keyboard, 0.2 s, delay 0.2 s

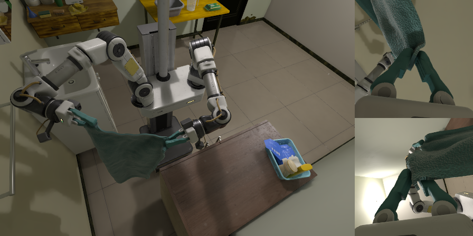R -225 456 278, 95 17 -26, -18 98 -2, 2. L 9 524 255, -89 22 -40, 20 -59 -78, 2. Camera 1741, 6 83 56, 100 -7 0

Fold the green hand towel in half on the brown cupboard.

R> d36 r3 s2 q3 x2 L> d38 r15 w17 k1 q1 l2 x2
